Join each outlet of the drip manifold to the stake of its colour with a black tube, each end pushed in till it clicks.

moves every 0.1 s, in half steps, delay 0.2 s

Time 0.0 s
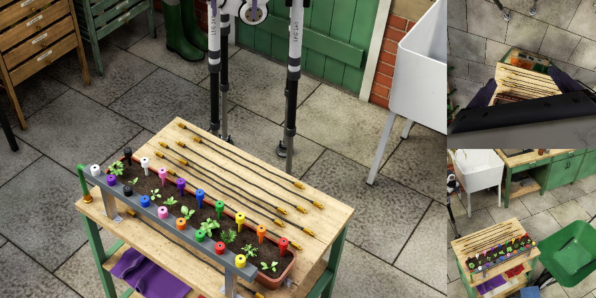C546 R505738629500600500599500488110e442725677

hold
B501502499
B504506495
B508513489
B513520483
B517527478
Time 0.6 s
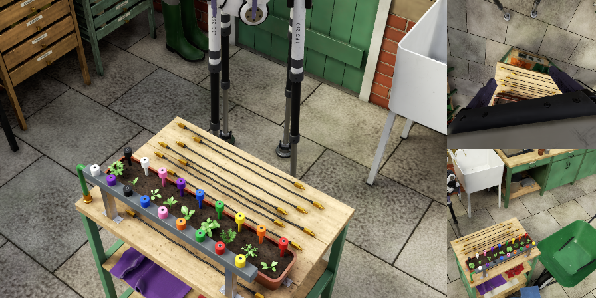C546 R505738628500600500599500487110e443725676

B520532474
B522536470
B525539467
B527541465
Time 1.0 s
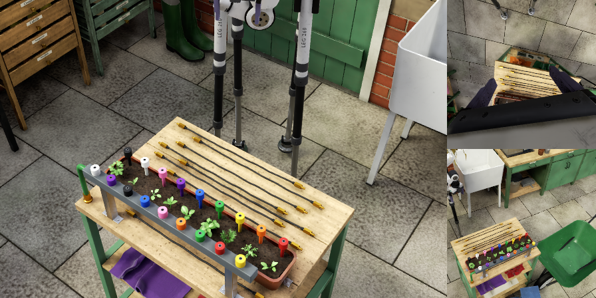C546 R508738621500600500598500480110e449725673

B528542464
B528542463
B527542464
B526540466
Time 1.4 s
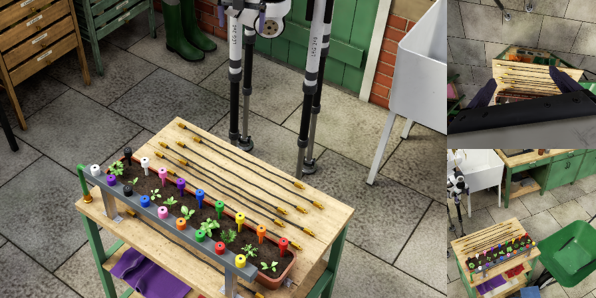C546 R510738610500600500595500470110e458725668

B524537469
B521533472
B517528477
B514522482
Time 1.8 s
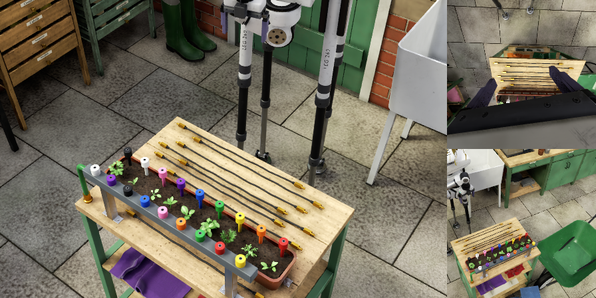C546 R512738600500600500592500461110e465725663

B510515487
B506509492
hold
hold
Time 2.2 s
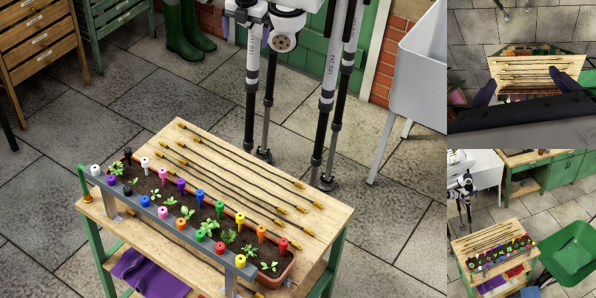C546 R512738595500600500591500458110e468725660

hold
hold
hold
hold
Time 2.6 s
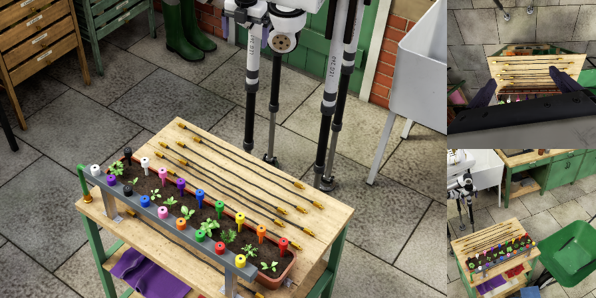C546 R512738596500600500591500458110e468725660

hold
R503500501499500498500
R510500501500500496500
R518502503500500493500e493510488
R528502505503500489500e489514481
R534502506503500485500e486520476
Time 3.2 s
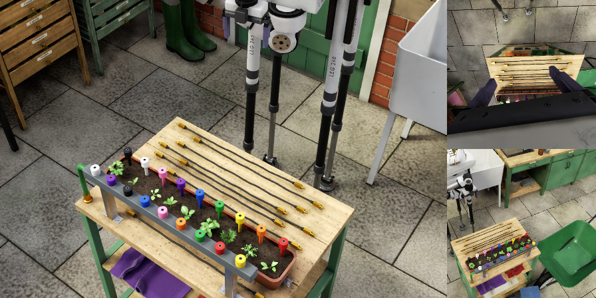C546 R514738596503600499590497457110e467725660

R542500508502500480500e485524474
R547498514505502476500e484530468
R554496522508500474500e483534462
R557494527512500472500e481538455
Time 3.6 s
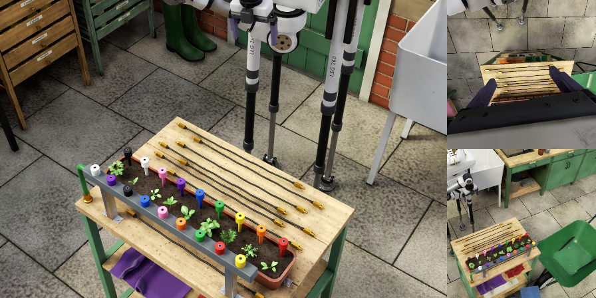C546 R522738598516599502589487457110e464730654

R561490534515500470500e483540450
R562486543522500469500e483546443
R559482551526498469500e486550436
R554474559530494469500e489556428
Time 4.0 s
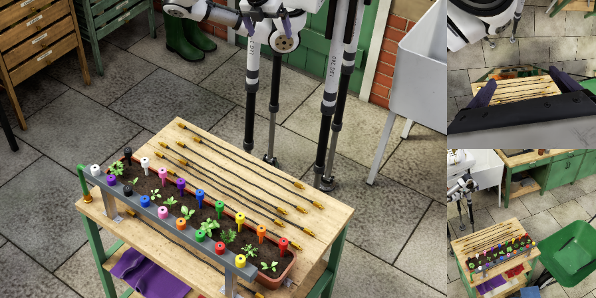C546 R534736605535593511585474455110e461738644

R546468568536492470500e494560421
R536460574540490473500e499566410
R521456573541486474500e509564407
R509450568538482478500e517558405
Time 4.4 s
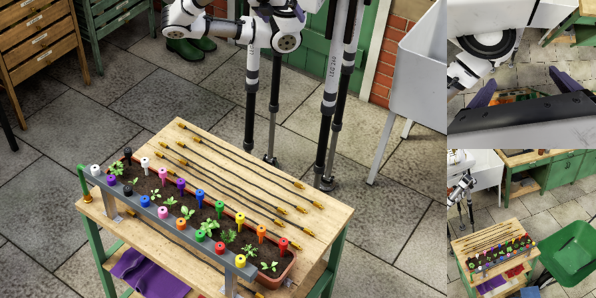C546 R544730618552579534581467452110e459750629

R496446562534478483500e526552400
R485444555529476483500e538542397
R477442543525474483500e545538398
R467442535521474484500e552534401
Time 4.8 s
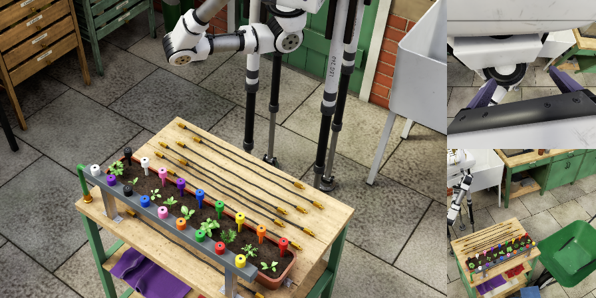C546 R544720630554561558584467456110e464760609

R460440527517472481500e561530401
R452442521516470479500e570526402
R442444512517468481500e579526404
R433450504520466482500e584524413
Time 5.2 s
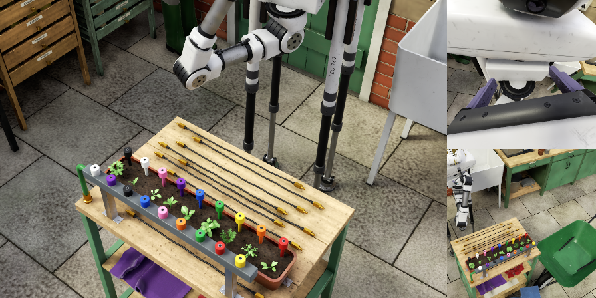C546 R536708636549546574586461468110e476766589

R423454494521464484500e591526418
R414460483522460485500e600524422
R410466468522458485500e608530427
R407476454523456487500e613530435
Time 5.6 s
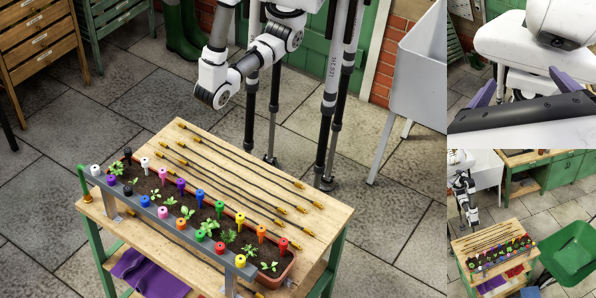C546 R520699635532530590587454484110e494770572

R403482436525452491500e616528445
R406492420524450493500e621528454
R412504403524450493500e626528462
R421514386522448494500e629528472
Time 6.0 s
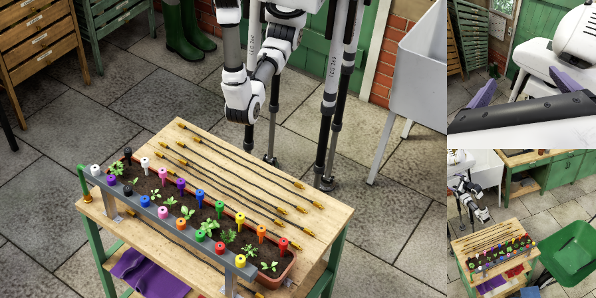C546 R501695623503513599585448504110e517776561

R431524371520446495500e626532483
R443536360517444497500e627528492
R456546352515444498500e627526501
R471556346512444500500e623524510
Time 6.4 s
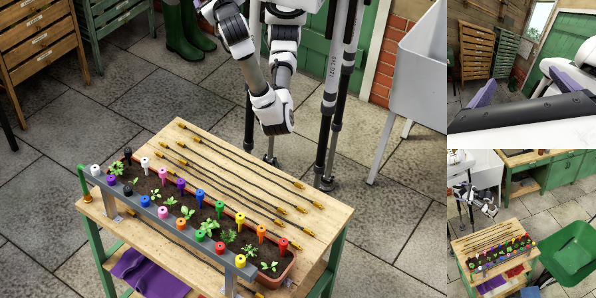C546 R486700598468499595578443526110e542782557

R479570344506444499500e618520517
R482590344494442497500e613504520
R478616353474444492500e607484522
R475636369453450486500e594460520
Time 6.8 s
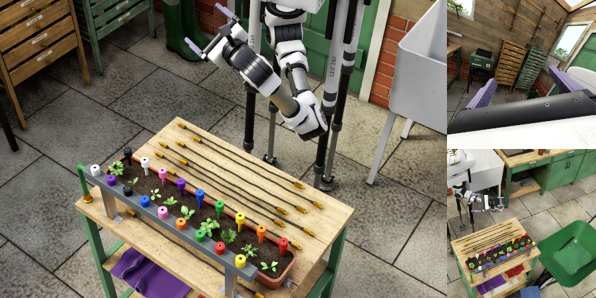C546 R481715566434496575562441552110e566786559

R476650389436464477500e576442516
R487654406429478469500e561428513
R505652416428490463500e549424513
R527644422430498459500e539422512
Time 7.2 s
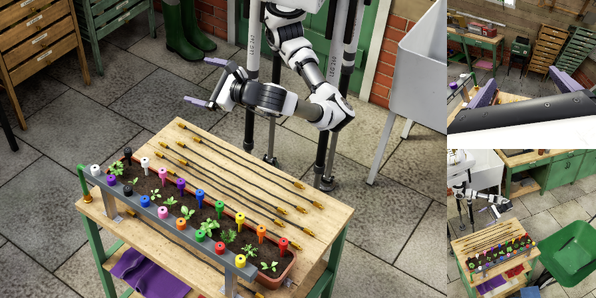C546 R478744543419530550538462585110e582777563

R548634424436506456500e534424515
R569622423443510457500e531428517
R585608428450514457500e527432519
R598598434456516456500e523440519
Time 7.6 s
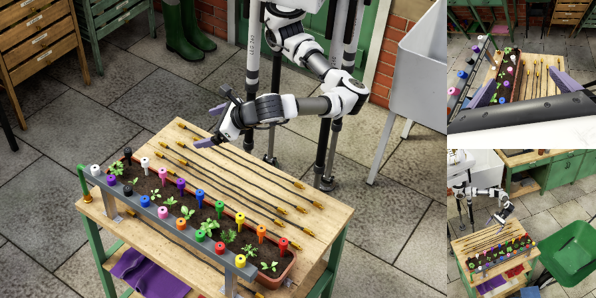C546 R487771527434569529534493594110e589762566

R608582438463516456500e522442522
R610568443469516458500e519448521
R611556452475516461500e515454519
R606544460479516464500e513458518
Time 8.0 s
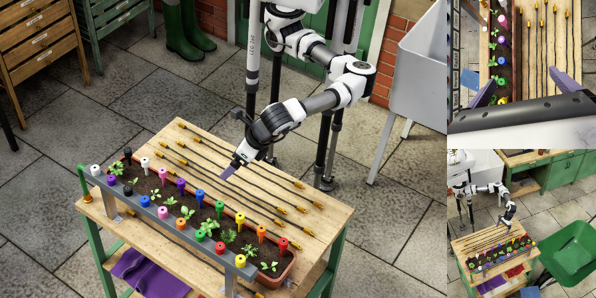C546 R508789514460591513545506589110e594751570

R599534468486514467500e510462517
R591526473488512470500e509468516
R580518479491510475500e508472514
R567514484493508479500e506480510
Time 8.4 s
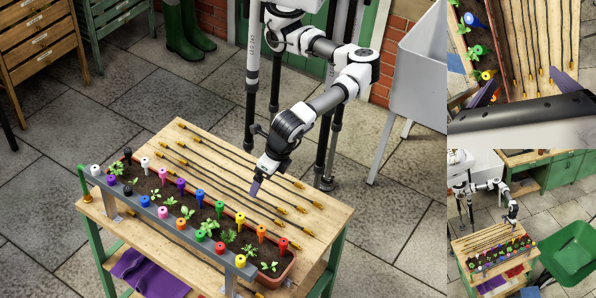C546 R529796507484598505555505583110e596744574

R553508488497506483500e502484508
R539506491497504488500e501486506
R523502496498504492500
hold
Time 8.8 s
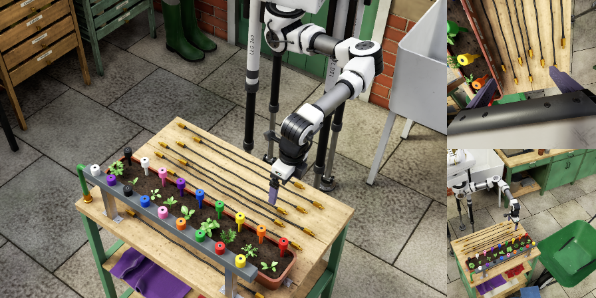C546 R541798504496600502559501580110e597740575

hold
hold
hold
R506512518496500493460
R513524539488498484460
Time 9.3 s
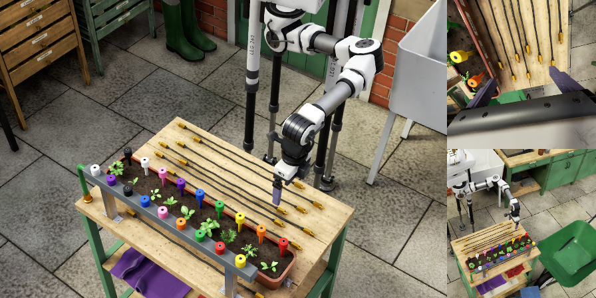C546 R542798504497600502560500580110e597739576

R521540564481498474460e537484536
R528548581477498467500e546498540
R531556590476498466500e544518532
R530556591477496467460e532508528
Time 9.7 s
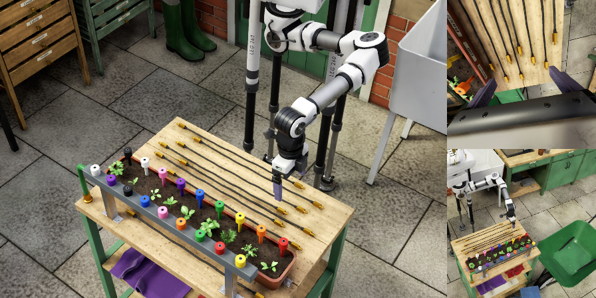C546 R546806515514599490560500580099e604737582

R530554591478496469460e520494523
R529552590481498472460e514504513
R524544574488498479466e516528504
R517534553492498486500e512530500
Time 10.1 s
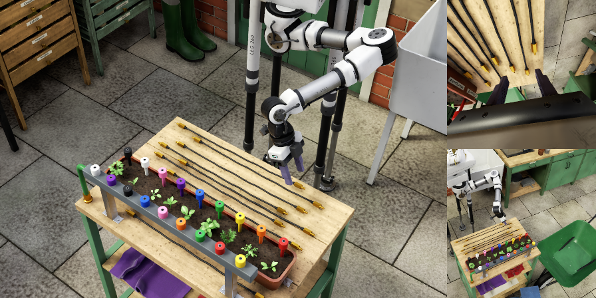C546 R552816534535590475558500582041e609738587

R509518527
hold
hold
R502500499
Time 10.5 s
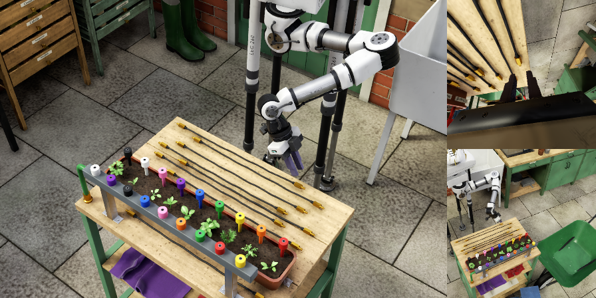C546 R554821541541587471557500582022e611742587

hold
hold
hold
R501512497
R502526496
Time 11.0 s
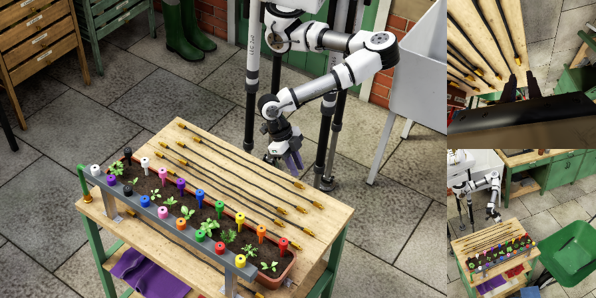C546 R554821541541587472557500582022e611742587

R501544495
R502554492499502498500
R500552493
R502542496
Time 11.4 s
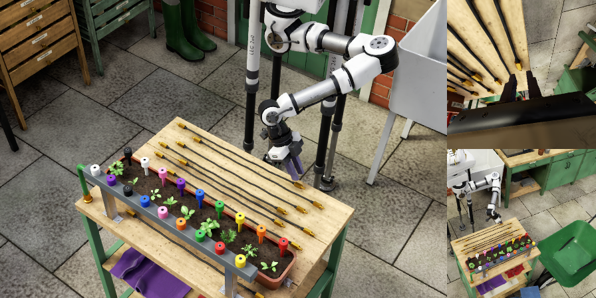C546 R555829540541587472558500582022e610746585

R502528499
R500518500
hold
hold
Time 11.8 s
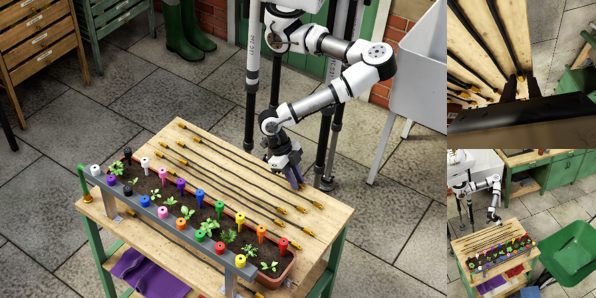C546 R555835539541586471558500582021e610750583

hold
hold
hold
R500504500501500502479
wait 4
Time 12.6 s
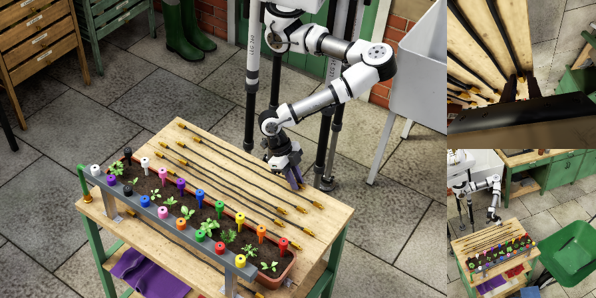C546 R555835539541586471558500582022e610750583

hold
hold
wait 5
R500490500
R499476498
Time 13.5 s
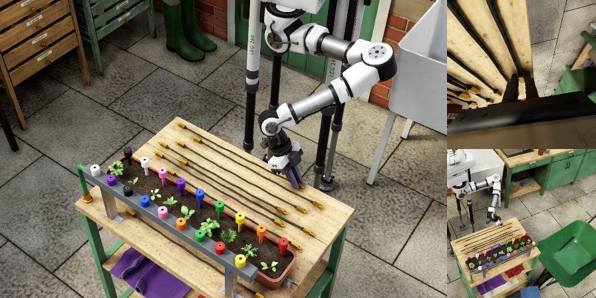C546 R555835539541586471558500582014e610750583

R494456494500498504500
R489444488501492513500e513484518
R473440474500484528500e522498522
R461442460501476541500
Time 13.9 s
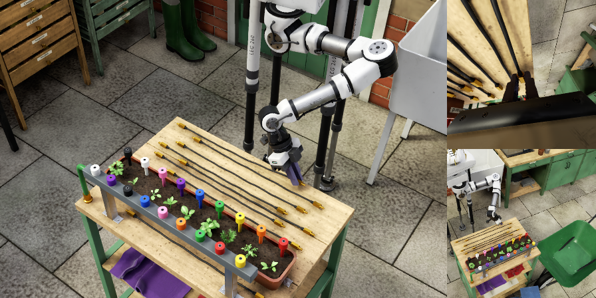C546 R554828538538588472556502583014e611746586

R453442451503472549500
R450442448503472554500
R447440448501472555500
R448440445501470555500
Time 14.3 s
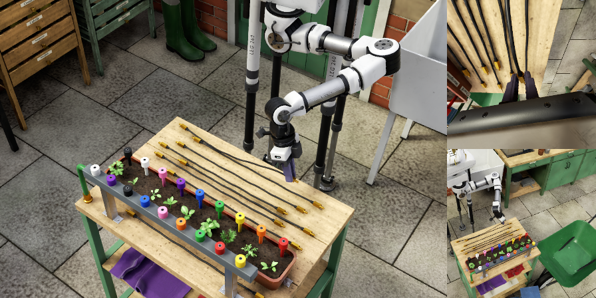C546 R545816529513597478537516591014e615750588

R448440445501470555500
R448440445501470555500
R445444444501470555500
R444450442501470555500
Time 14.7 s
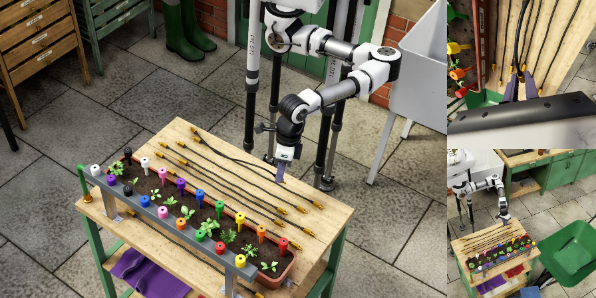C546 R534804518480596479509523597014e615757588

R440460440501470555500
R436466437501470555500
R436470437500470553500
R438470436500470553500
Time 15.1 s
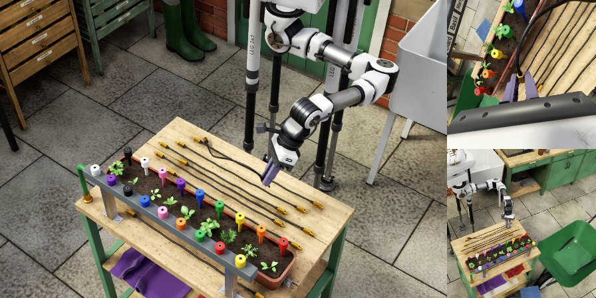C546 R522795506451583473480520596014e613767584

R442478439500470553500
R447490440500472553500
R459504452500478544500
R473514465499484531500
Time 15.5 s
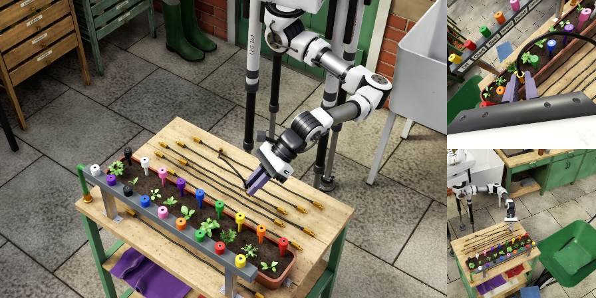C546 R510791493431561461456507589014e609779581

R486512483500490516500
hold
hold
hold
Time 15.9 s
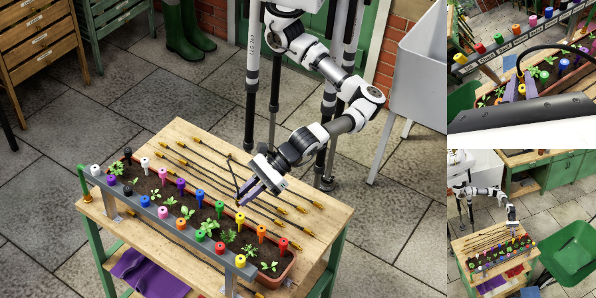C546 R506793489426551455448500585014e607786581

hold
hold
hold
hold
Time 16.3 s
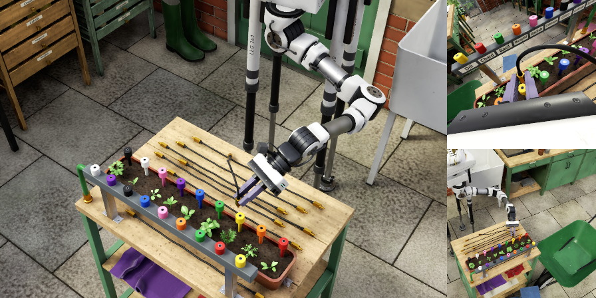C546 R506793489426551455448500585014e607786581

hold
R510516497
R519532493498500501500
R514534492
R503524494
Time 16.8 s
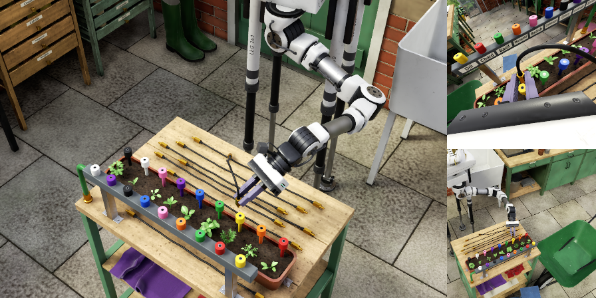C546 R507795488427551455448500585014e607788582

R495516496
R495514496
R495510496
R496510498
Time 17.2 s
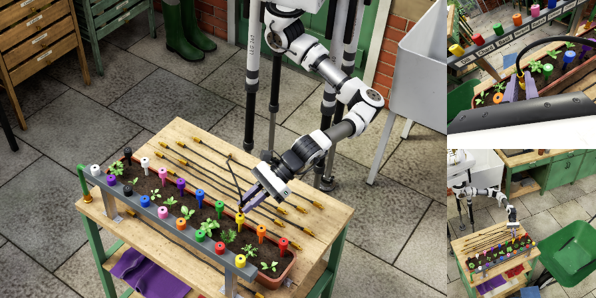C546 R508800487426550455448500586014e606791582

R499516498501500497500
R502520499502500496500
R502522499
hold
